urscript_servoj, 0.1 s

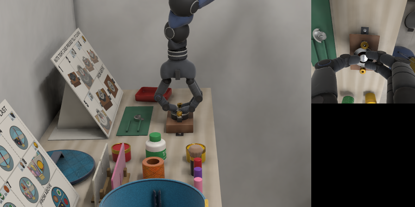R joints 127 44 -131 111 -68 19 -35, 724 -324 852, 0 0 -100, -99 -11 0, 11, tips 0 -19 158, 15 15 159, -15 15 159. Torso joints 505. Base. Camera 495 1182 1459, 19 -92 -36, -98 -18 -5
servoj([2.2156, 0.7686, -2.2906, 1.9299, -1.1951, 0.3280, -0.6192])
rq_move(236)
set_thumb([0.000, -0.019, 0.158])
set_index([0.015, 0.015, 0.159])
set_middle([-0.015, 0.015, 0.159])
set_torso([0.505])
set_base([0.000, 0.000, 0.0000])

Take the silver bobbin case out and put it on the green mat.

servoj([2.2181, 0.7680, -2.2890, 1.9279, -1.1982, 0.3317, -0.6209])
rq_move(255)
set_thumb([0.000, -0.013, 0.156])
set_index([0.015, 0.012, 0.158])
set_middle([-0.015, 0.011, 0.158])
